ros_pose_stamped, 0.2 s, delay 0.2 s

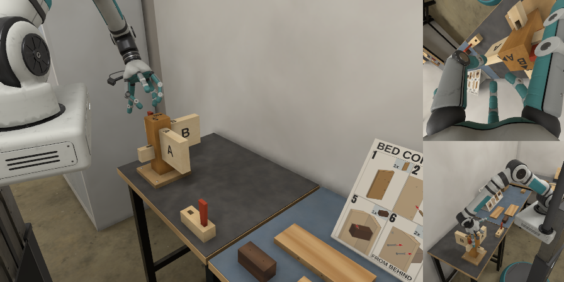R 337 418 1105, 16 -51 -84, 96 30 0, 50, tips 0 -33 147, 112 -37 130, 20 27 147, -20 27 146, -112 -37 130. Base. Camera 218 -588 1434, 29 85 -44, 94 -34 -4
pose: {position: {x: 0.3368, y: 0.4179, z: 1.1050}, orientation: {x: 0.570, y: 0.772, z: -0.165, w: 0.227}}
gripper: {position: 0.0502}
thumb: {thumb_x: 0.0000, thumb_y: -0.0331, thumb_z: 0.1469}
index: {index_x: 0.1118, index_y: -0.0365, index_z: 0.1301}
middle: {middle_x: 0.0196, middle_y: 0.0267, middle_z: 0.1467}
ring: {ring_x: -0.0196, ring_y: 0.0267, ring_z: 0.1464}
little: {little_x: -0.1123, little_y: -0.0365, little_z: 0.1295}
base: {forward: 0.0000, left: 0.0000, turn_left: 0.000}

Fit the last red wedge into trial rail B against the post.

pose: {position: {x: 0.3349, y: 0.3910, z: 1.0961}, orientation: {x: 0.573, y: 0.762, z: -0.174, w: 0.248}}
gripper: {position: 0.0503}
thumb: {thumb_x: 0.0000, thumb_y: -0.0328, thumb_z: 0.1469}
index: {index_x: 0.1133, index_y: -0.0367, index_z: 0.1285}
middle: {middle_x: 0.0197, middle_y: 0.0267, middle_z: 0.1466}
ring: {ring_x: -0.0197, ring_y: 0.0267, ring_z: 0.1463}
little: {little_x: -0.1126, little_y: -0.0365, little_z: 0.1292}
base: {forward: 0.0000, left: 0.0001, turn_left: 0.000}
